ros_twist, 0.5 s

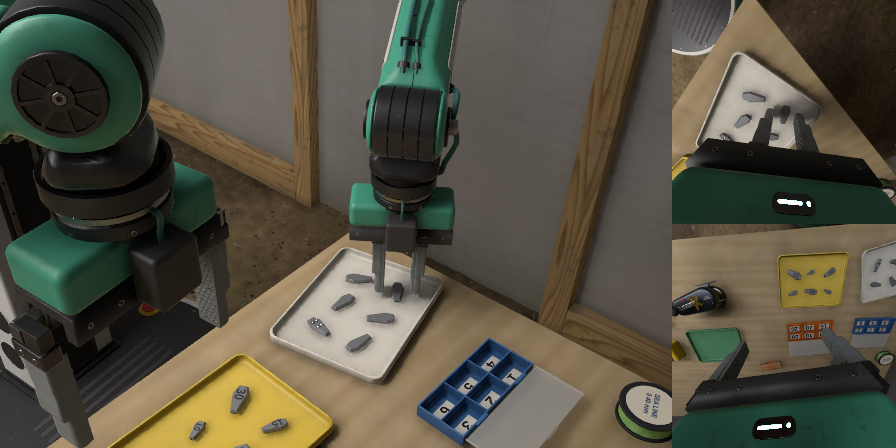R 643 -329 239, 0 0 -100, 0 100 0, 110. L 618 44 25, 1 0 -100, 87 49 0, 30. Camera 923 -524 588, -46 66 -60, 82 57 0

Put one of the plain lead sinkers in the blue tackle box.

right_twist: {linear: {x: 0.000, y: 0.000, z: 0.000}, angular: {x: 0.00, y: 0.00, z: 0.00}}
right_gripper: {position: 0.110}
left_twist: {linear: {x: 0.001, y: 0.000, z: -0.010}, angular: {x: 0.01, y: 0.00, z: -0.01}}
left_gripper: {position: 0.011}
